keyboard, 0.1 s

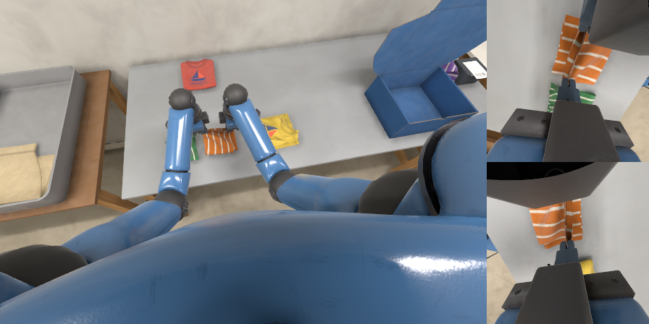R -59 700 461, -15 98 12, -19 -14 97, 2. L -166 698 449, 9 98 16, 21 13 -97, 2. Base. Camera 1594, 0 92 40, 100 0 0

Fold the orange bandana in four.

R> a1 f6 w7 k2 L> a2 f6 w8 k2
